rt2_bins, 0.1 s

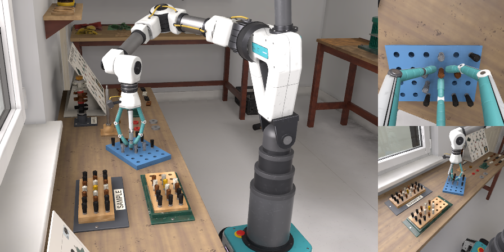R 480 -235 45, 0 0 -100, -10 -99 0, 21, tips 0 -18 200, 15 9 200, -15 8 199. Base. Camera 690 1234 700, -26 -89 -37, -96 27 2

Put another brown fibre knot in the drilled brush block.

0 128 128 128 128 128 128 237 128 130 128 126 127 128 130 127 128 128 128 128
